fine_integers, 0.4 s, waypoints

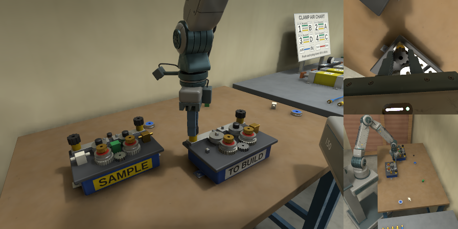R 476 -37 107, 0 0 -100, 14 -99 0, 28. Base. Camera 345 397 359, 36 -83 -42, -92 -38 -5
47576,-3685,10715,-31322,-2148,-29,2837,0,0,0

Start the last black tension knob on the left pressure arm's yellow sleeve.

47606,-3706,10765,-31231,3324,-31,4337,-12,0,-8
